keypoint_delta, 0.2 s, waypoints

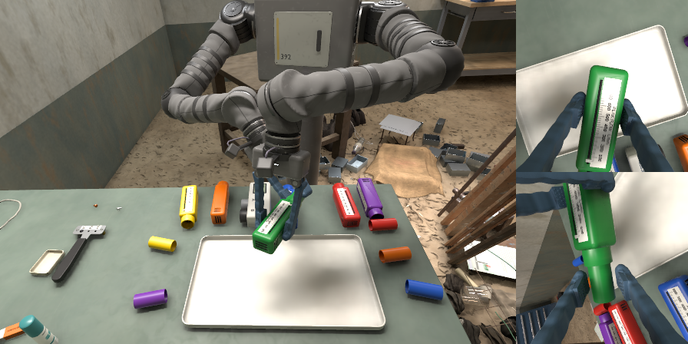R 64 453 507, 49 63 -60, -62 74 27, 37. L 9 441 402, -11 95 -28, -87 4 49, 43. Camera 609, -3 60 80, 100 6 0

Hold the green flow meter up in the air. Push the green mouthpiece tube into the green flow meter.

R500500501506492497493507502 L500500500511499493487500506
